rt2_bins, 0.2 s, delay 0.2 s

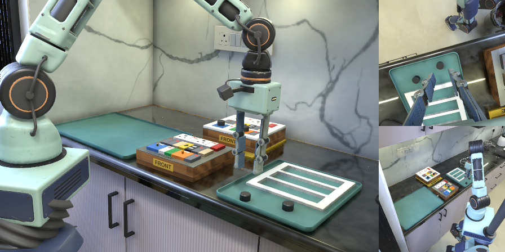R 144 -466 94, 0 0 -100, 51 86 1, 36. Base. Camera -719 -489 421, 94 18 -28, 19 -98 3

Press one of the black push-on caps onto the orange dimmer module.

0 128 128 114 128 128 128 187 128 128 128
